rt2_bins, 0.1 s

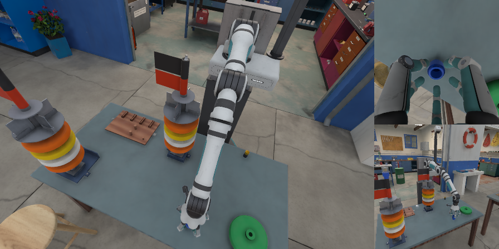R 733 55 68, -1 0 -100, 21 98 0, 58, tips 0 -37 147, 35 -11 147, 22 30 147, -21 30 147, -35 -11 147. Base. Camera 950 50 913, -65 -19 -74, -37 93 8

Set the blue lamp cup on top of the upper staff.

0 128 128 123 128 128 128 161 128 128 128 128 128 128 128 128 128 128 128 128 128 128 128 128 128 128
